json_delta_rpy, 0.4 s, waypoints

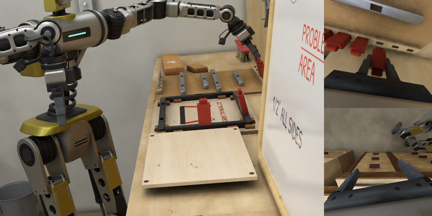R 359 -301 158, -1 0 -100, -77 64 1, 110. L 361 729 106, 42 32 -85, -60 80 0, 38. Base. Camera 1305 -1032 492, -62 73 -28, 78 62 -10

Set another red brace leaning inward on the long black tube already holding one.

{"right": {"position": {"x": -0.4, "y": -0.5, "z": -0.1}}, "left": {"position": {"x": -13.3, "y": -46.7, "z": 35.2}, "rotation": {"roll": 0.0, "pitch": -0.2, "yaw": 0.0}, "grip": 0.00}}
